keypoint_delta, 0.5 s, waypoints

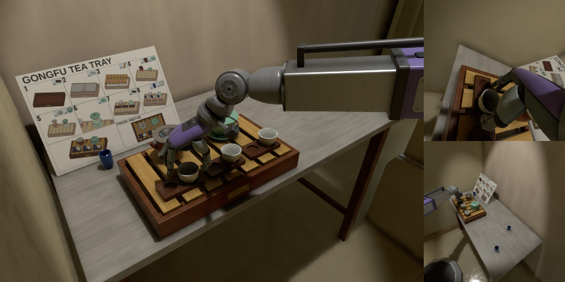R -75 459 541, -2 100 3, -100 -1 -7, 67, tips 14 7 122, 24 88 123, 7 88 123, -8 31 77, -18 32 69. Base. Camera 575, -2 58 82, 100 3 0

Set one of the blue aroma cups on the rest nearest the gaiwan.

R539443531501500497501501503t500500500i500500500m500500500r500500500l501501502 B500500500
